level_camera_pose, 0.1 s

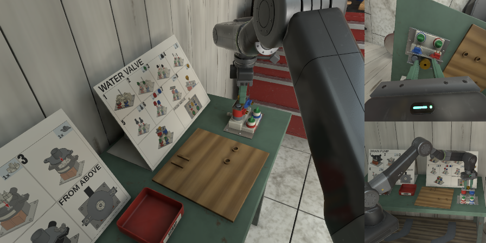R 172 485 738, 0 100 1, -13 1 -99, 33. Camera 596, -4 62 78, 100 7 0
R543621434500600501487501401033

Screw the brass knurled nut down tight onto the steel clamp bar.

R543621435500600500537500407033
